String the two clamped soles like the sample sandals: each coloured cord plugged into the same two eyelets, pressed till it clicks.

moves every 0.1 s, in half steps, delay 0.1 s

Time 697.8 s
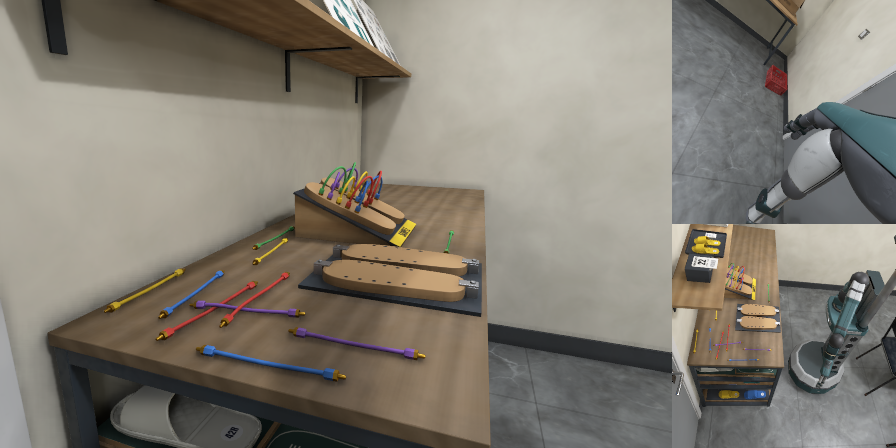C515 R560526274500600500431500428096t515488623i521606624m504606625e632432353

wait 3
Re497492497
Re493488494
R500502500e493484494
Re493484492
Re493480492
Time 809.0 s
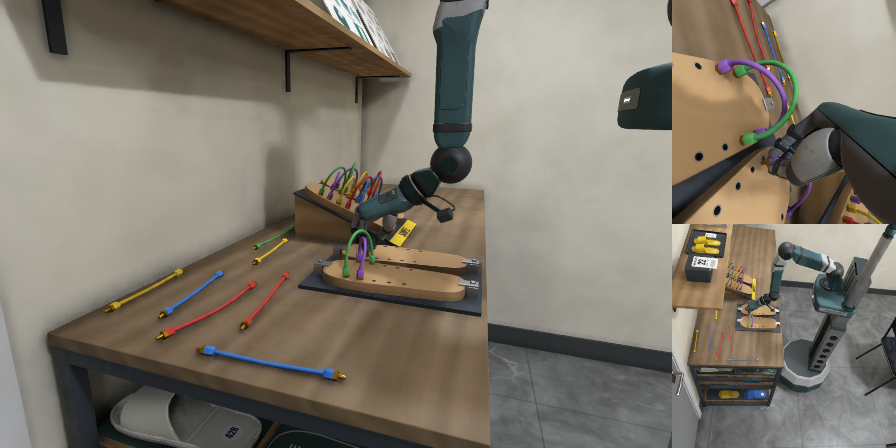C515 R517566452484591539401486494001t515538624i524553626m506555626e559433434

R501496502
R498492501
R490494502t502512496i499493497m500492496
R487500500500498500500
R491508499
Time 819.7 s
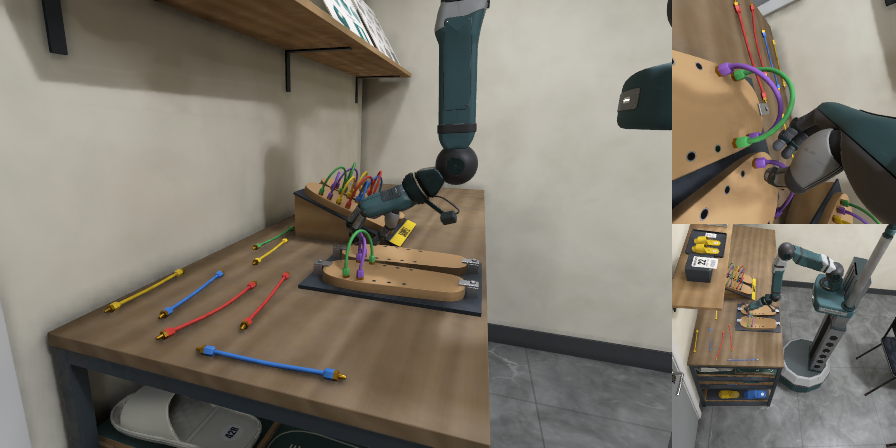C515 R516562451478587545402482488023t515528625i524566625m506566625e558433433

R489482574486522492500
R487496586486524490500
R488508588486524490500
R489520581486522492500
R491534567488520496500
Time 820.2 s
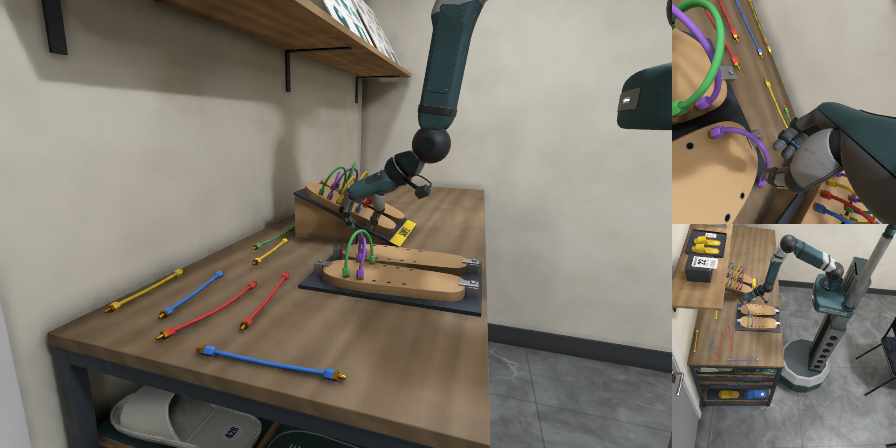C515 R513561473495593535401490512023t515528625i524566625m506566625e565429444

R494534547492514496500
R498518524
R500504506
hold
hold
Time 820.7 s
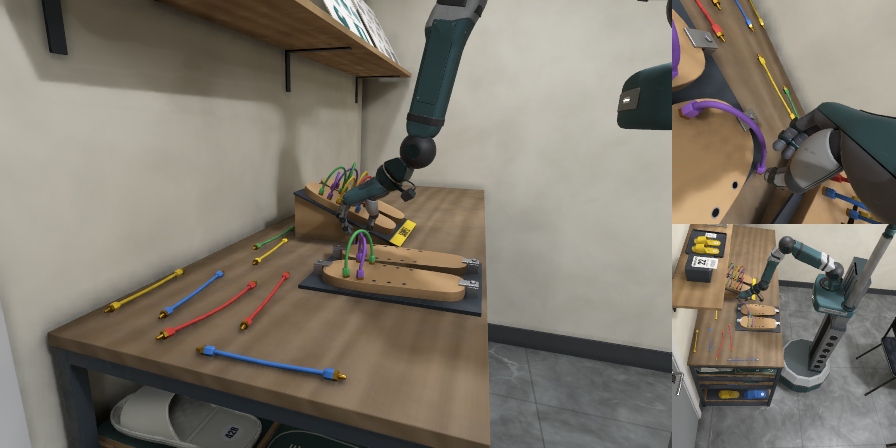C515 R512566479498595532402492518023t515528625i524566625m506566625e565433447

R501520504500504506500
R502538506500506513500
R500542506502506510500
R498532507
R500516504
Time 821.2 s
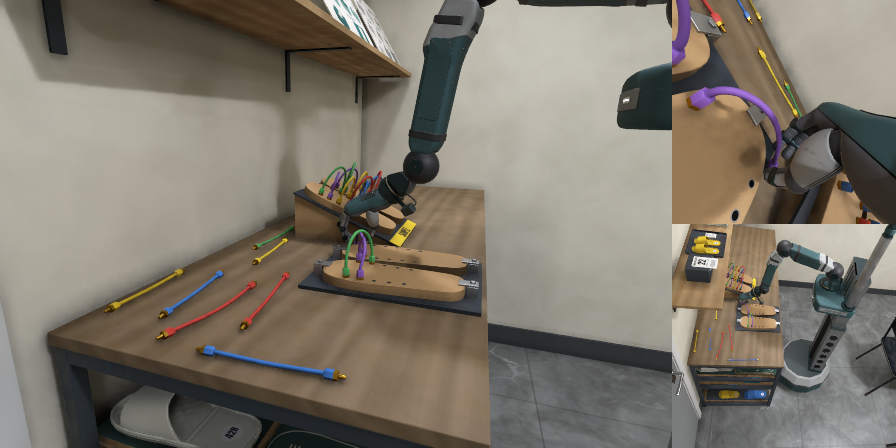C515 R512573480494594533403486521023t515528625i524566625m506566625e563440449

R501506502
hold
hold
Rt500505500i500496500m500495500
hold
Rt500505500i500496500m500495500
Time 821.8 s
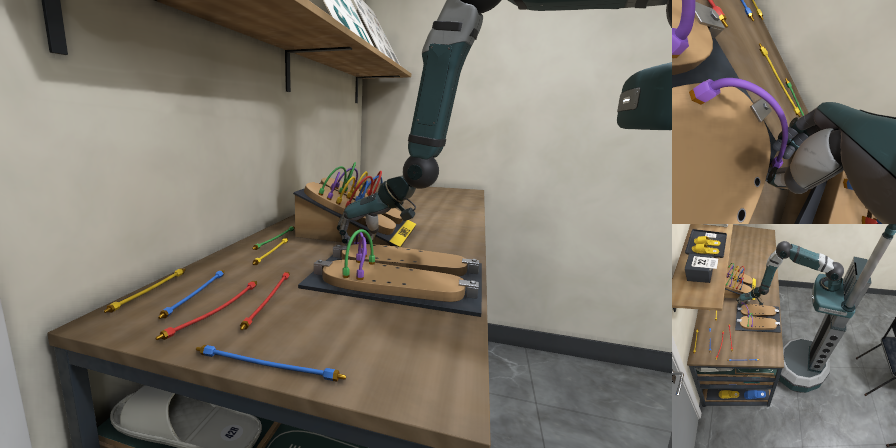C515 R512574481493594533403486521018t515530625i524564625m506563625e563442449

Rt500505500i500496500m500495500
Rt500505500i500496500m500495500
Rt500505500i500496500m500495500
Rt500500499i500495500m500500499
Rt500499499i500495500m500501499
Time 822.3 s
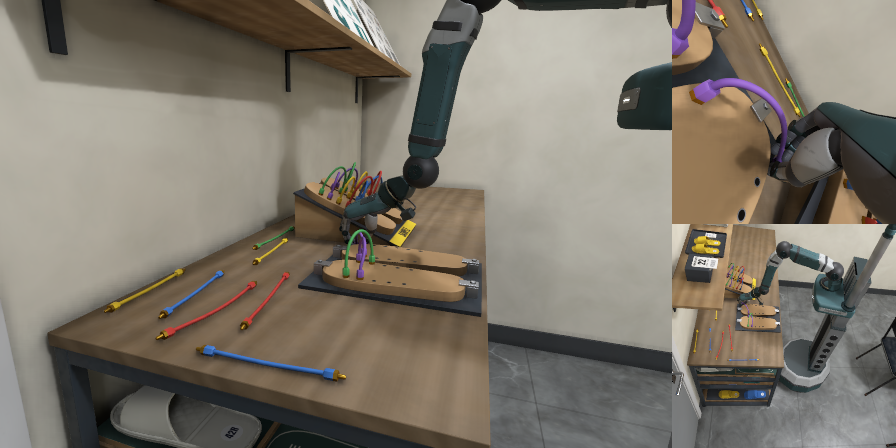C515 R512574481493594533403486521008t515535625i524559625m506558626e563442449

Ri500495500
Ri500495500
Rt500504499i499499499m500499499
Rt501508498i499498498m500497499
hold
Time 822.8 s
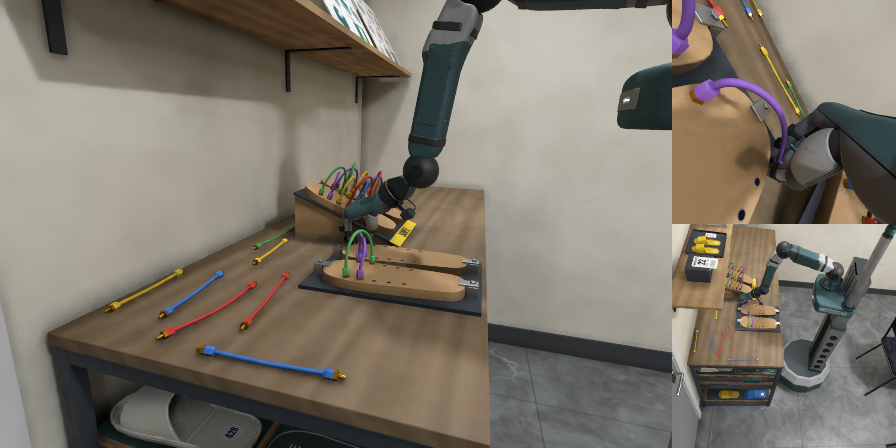C515 R512574481493594533403486521006t515535624i524553625m506559624e563442449

Rt500507498i499498499m500497499
Rt500508498i499497499m500496499
Rt501509497
hold
R500496500i499496499m499495498
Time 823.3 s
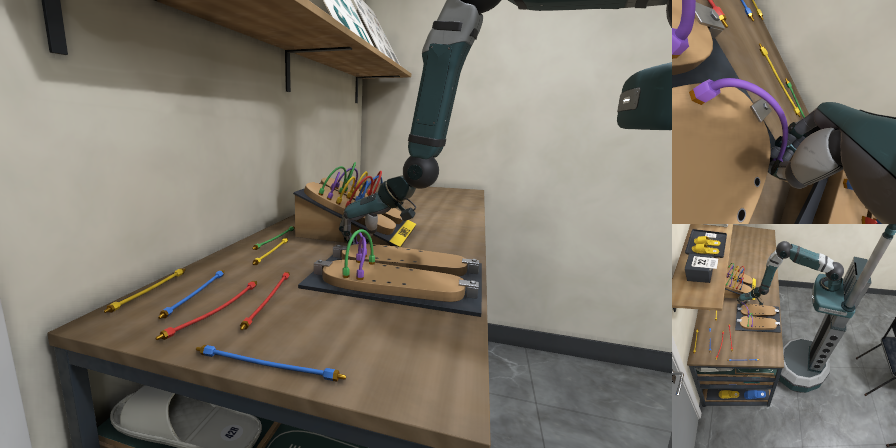C515 R512574481493594533403486521004t515537624i523554625m507558625e563442449

R500484500494506502500
R501472502489512506500
R501472504485518510500
R501478504480524514500
R501482502478526515500
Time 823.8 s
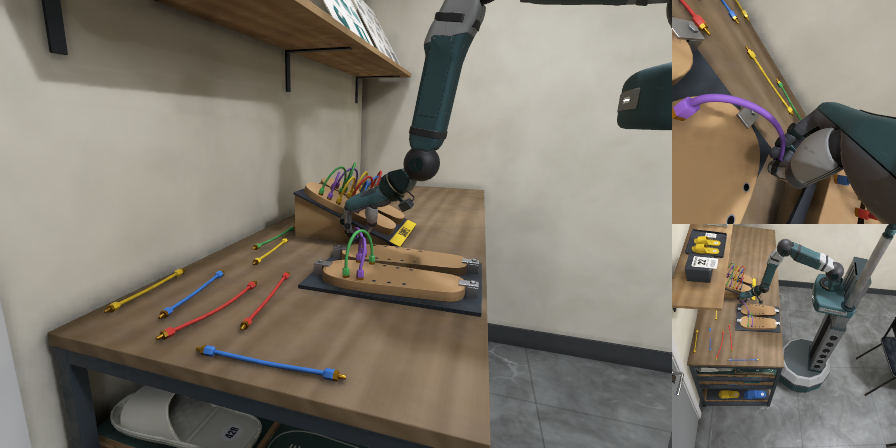C515 R512570481492596527406484530003t516537623i523554625m506558625e564438449

R501482504478526515500
R501482504478526515500
R505486502478526515500
R513490500480526514500
R521490499480526514500
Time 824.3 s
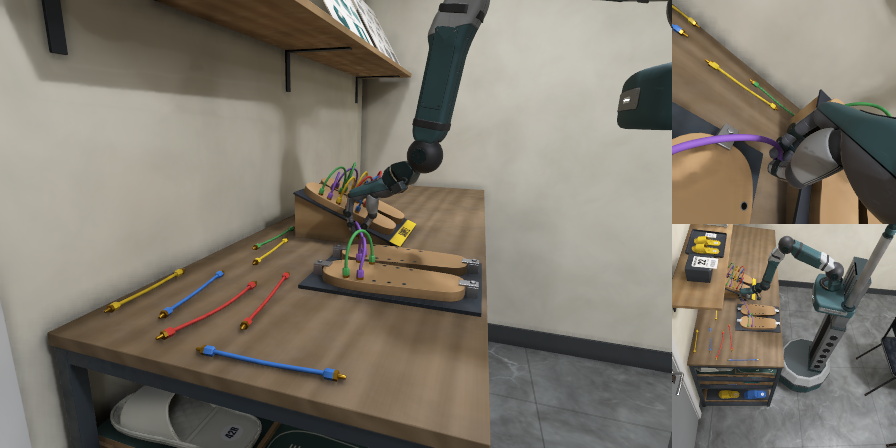C515 R513565480482598508421480558003t516537623i523554625m506558625e566434450

R530494493480526514500
R535498491480526514500
R539500490480526514500
R539498490480526514500
R539498490480526514500
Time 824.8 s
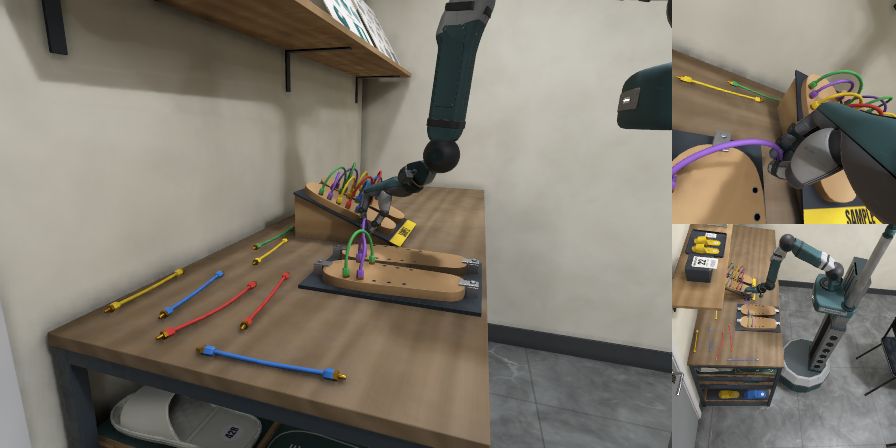C515 R520564478470595497438483576003t516537623i523554625m506558625e568432452

R538500488480526514500
R531506480485518510500
R521512475489510506500
R510516481
R503518490498500501500
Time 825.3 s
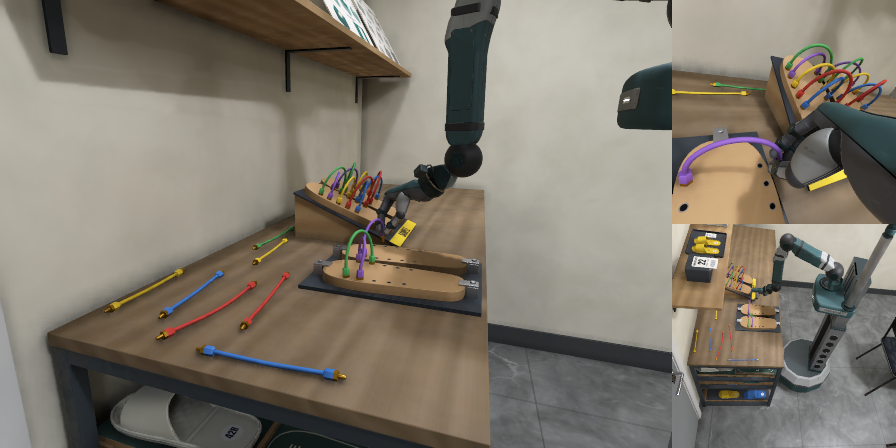C515 R528565473459590488455491589003t516537623i523554625m506558625e568434453

R500510496
R501506497t500509497i499495498
Rt500511497i499494498m500495498
Rt501512496m500494498
R499504498t501513495i499494497m500494497
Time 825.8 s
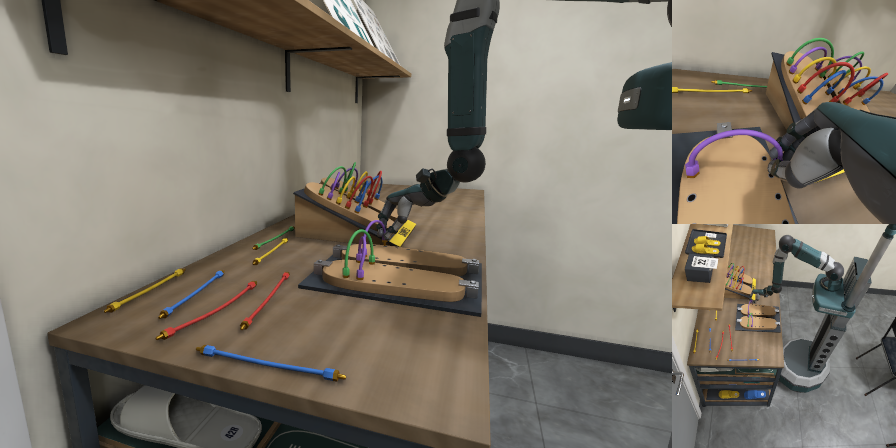C515 R528566472458590488455491589002t516538623i523553625m506557625e568435453

R499498498i499493497m500493497
R501494497
R502492495
R505496492
R504504492
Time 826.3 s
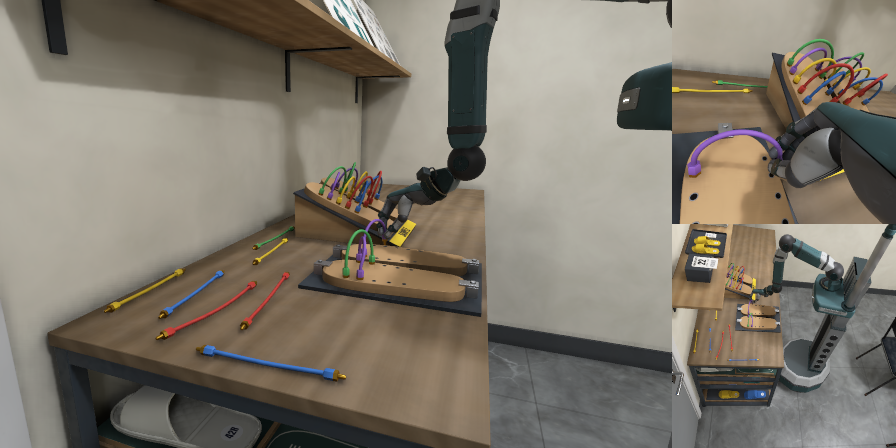C515 R529565471459590488454491589001t516538623i524553625m506557624e568434453

R501512497
hold
R500504500
hold
hold
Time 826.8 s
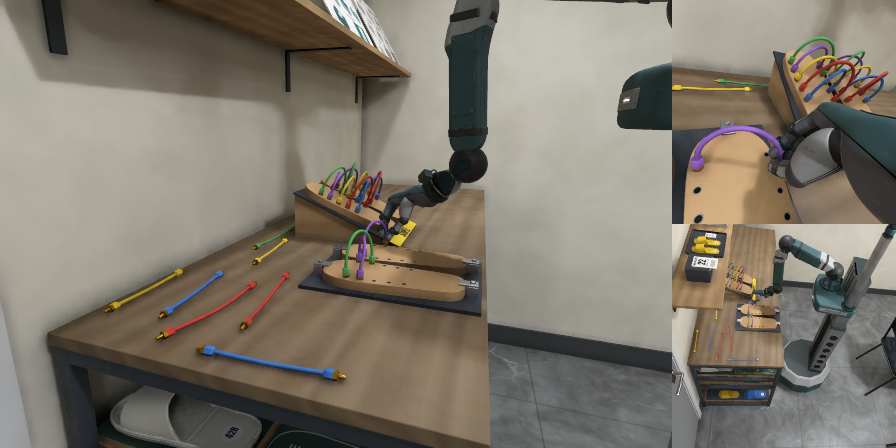C515 R529567471458590488454491588001t517538623i524553625m506557624e568435453

R499506498502498499500t501515494i497492497m500492497
R499512498503496497500t501520492i497490496m500490496
R504516499t501521492
R504518500i497489496m499489495
R502518499
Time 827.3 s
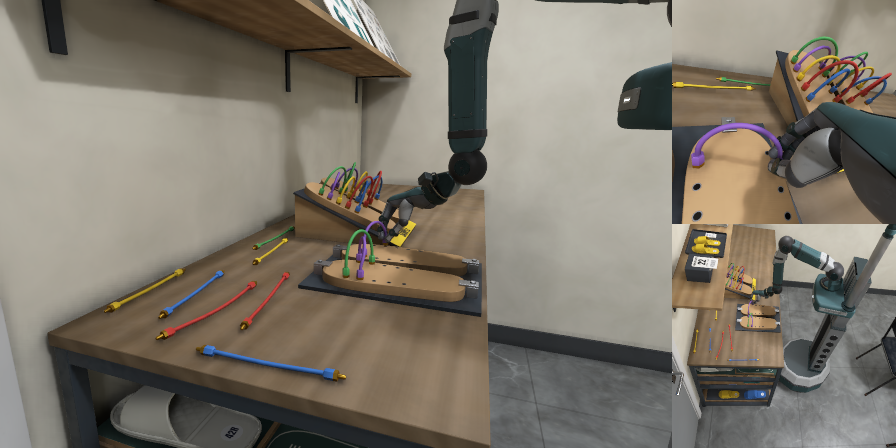C515 R529568471459591488453490587001t517539623i524553625m507558625e567437453

R497516499t501521491
R499516496i497488495
R502516495
R503518497
R502516499499500498500
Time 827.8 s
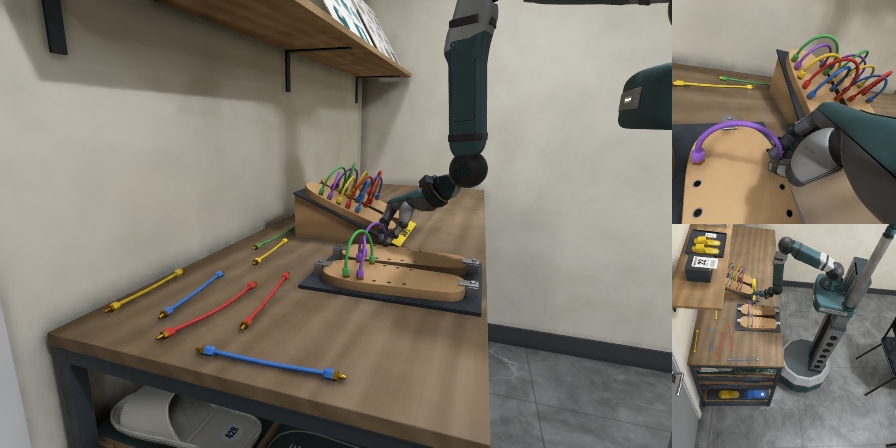C515 R529569470459590489452489587001t517539623i525553625m506557625e567438453

R500508500
R500502500
R500500500
hold
hold
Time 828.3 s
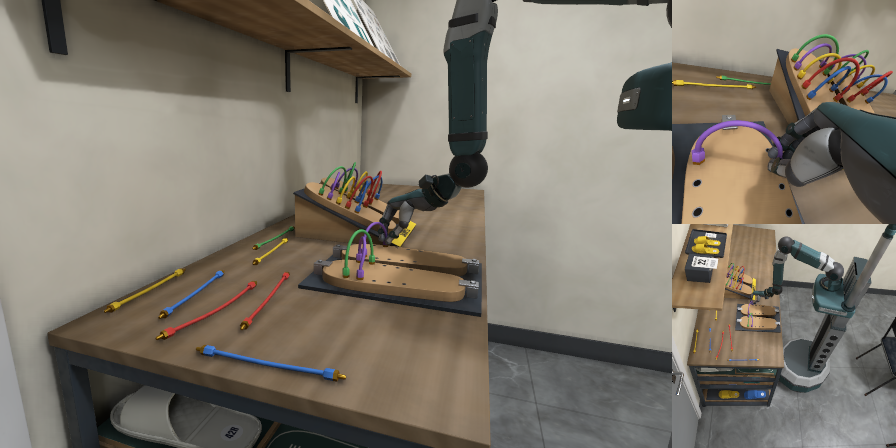C515 R529569470459591488452490587001t517539623i525552625m506557625e567437453

Rt501519492i497491496m499490495
Rt500508497i498498499m500496498
Rt499496500i499507500m500503500
Rt498492501i499510500m501505500
Rt498491501i500510500m501506500
Ri499508501
Rt500498500i500503500
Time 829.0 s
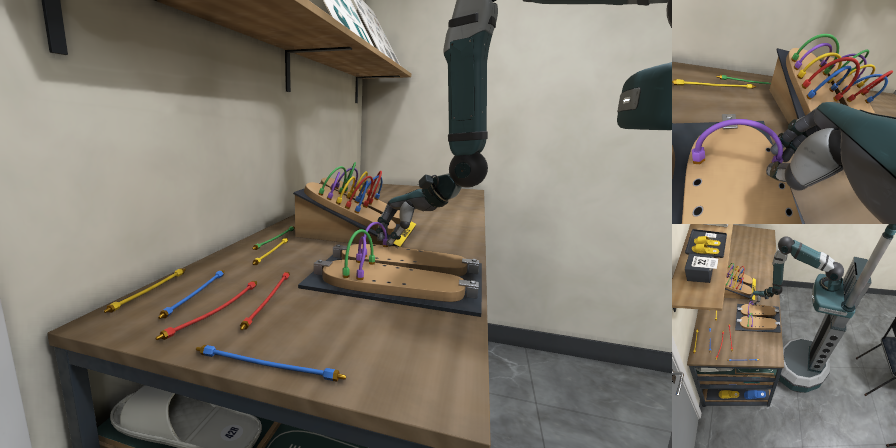C515 R529569470460591488452490587016t515532624i524563625m507563625e567437453

Ri500499500m500500501
R503490501
R507470502
R508454504501498497500
R508448505506494493500
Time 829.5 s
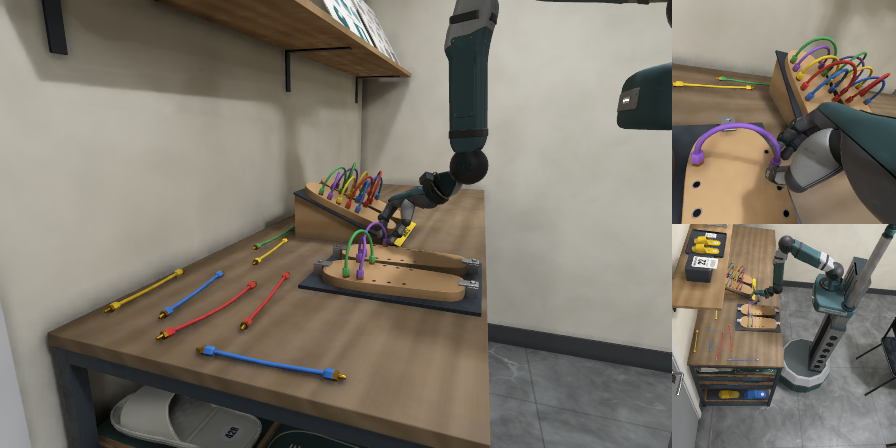C515 R530566471460591488453490587017t515531624i524563625m507563626e568434453

R505450507508488488500
R500456506512484485500
R498460505513480484500
R497462503515478482500
R497470503510484486500
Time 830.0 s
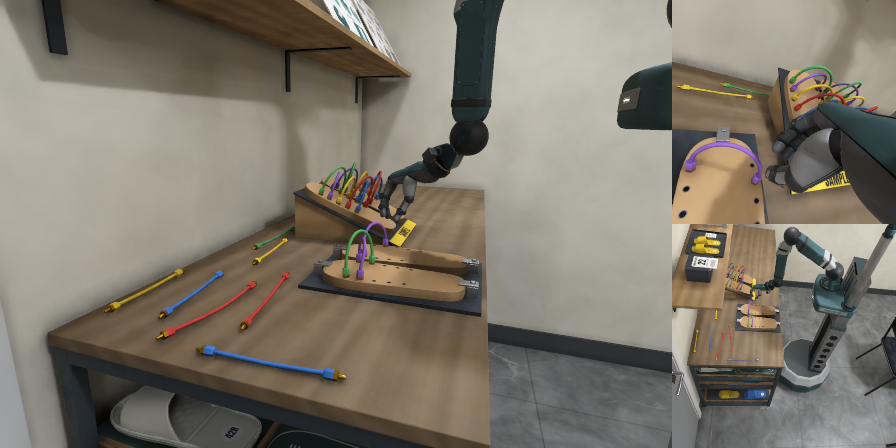C515 R531553472472596493440488579017t515531624i524563625m507563626e574418449

R499486503504492494500
hold
hold
hold
Rt500499501i500502501m499499499
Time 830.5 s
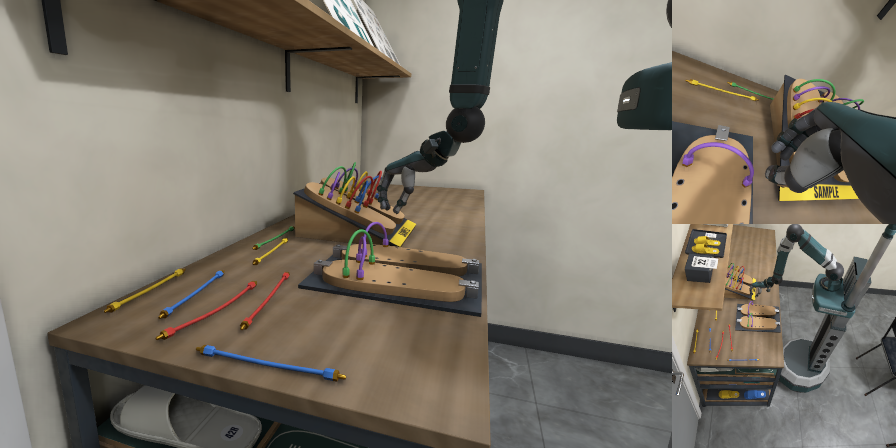C515 R531550473477597495435488575017t515531624i524563625m507563626e575416449

R500500500500500500500t499490502i499513503m499491492
Rt499475502i496528502m498481476
Rt500464499i493536498m500481460
Rt501467497i495530496m500492462
Ri496517496m501500475
Ri497506498m501501489
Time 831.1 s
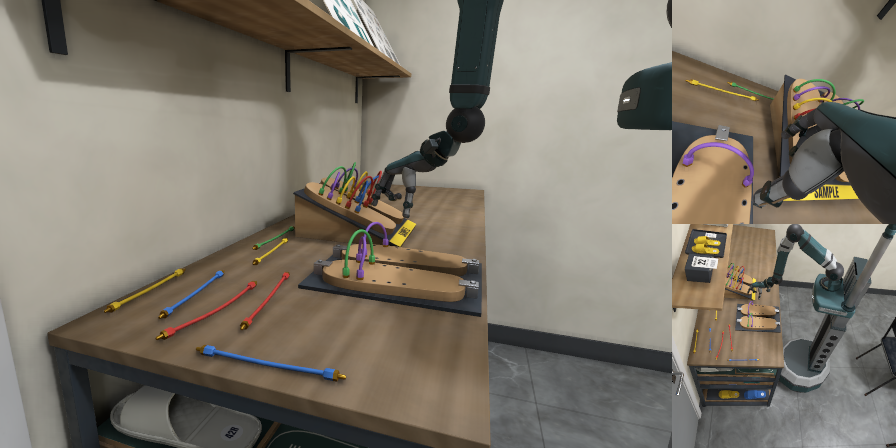C515 R531550473477597495435488575058t515498625i518599626m505543587e575416449

Rm500499495
Rm500499497
Rt500499500
Rt500502501i500498501
R474498503498500501500t500515501i500484500
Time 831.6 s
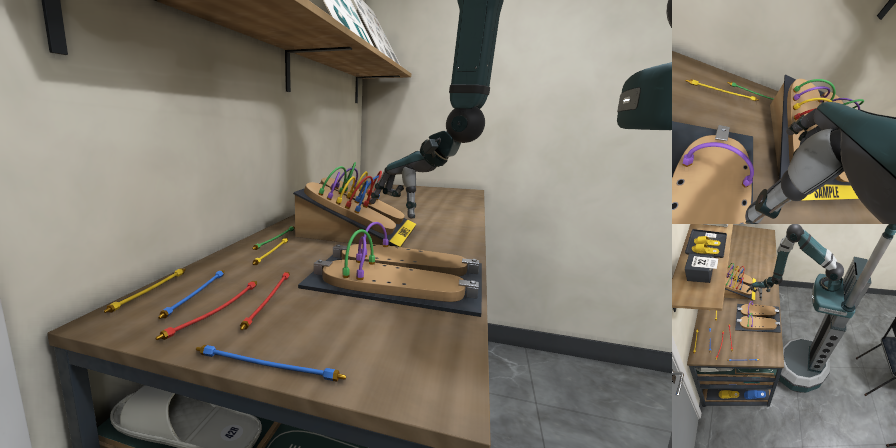C515 R531550473477597495435488575071t515488623i515605624m506543574e575416449

R432496512494498502500t500511501
R402496517492498503500t500511500i500488498
R394494520492500503500t500508495i500488485
R394494520492500503500t500511489i501488484
R396494519492500503500t500512483i501490486
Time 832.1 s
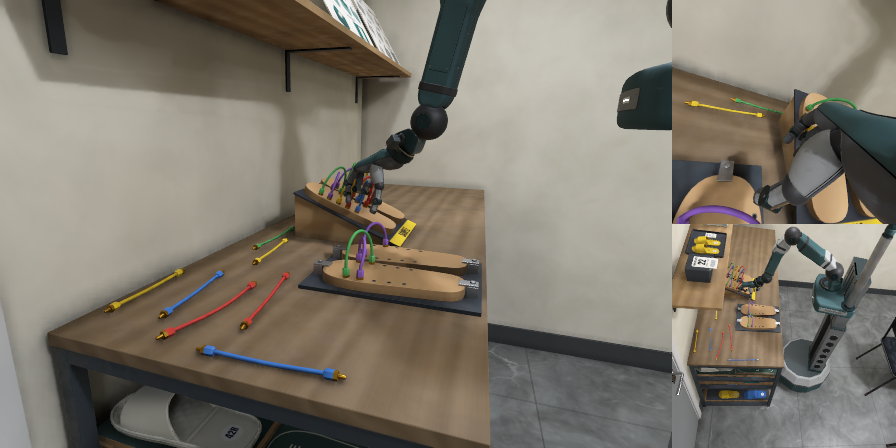C515 R508549477476596489435492575038t516508620i516579613m506543574e570420446

R396494517492502503500t500510486i501491495
R394494518492502503500t501511492i501491499
R396494517492502503500t501510497i500495500
R398494519493502505500t500502499i500498499
R396494519493502505500t500502499i501495498m500500498
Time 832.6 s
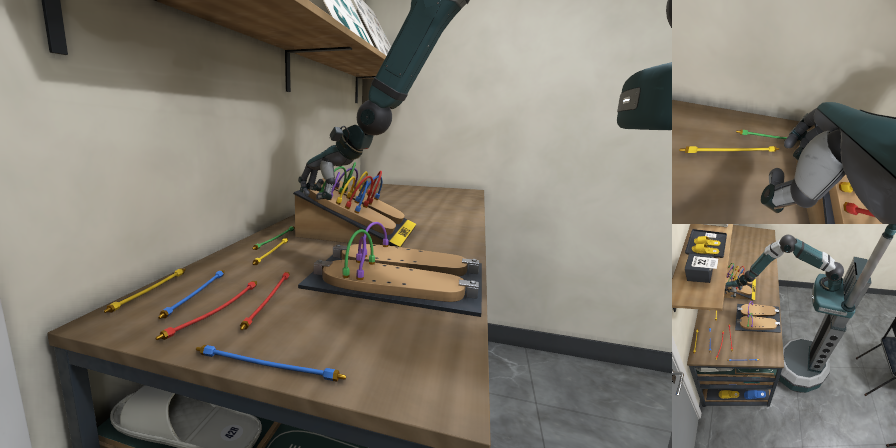C515 R482548481474595483436496577019t517522607i517569608m506543574e565429444

R396494519492502503500i500499500m501500500
R397494521492504503500m500500501
R399496520492504503500t500502500i500499500m500500501
R425498515t501503500i500501500
R464498507499502503500t501503500i501496499m500500499
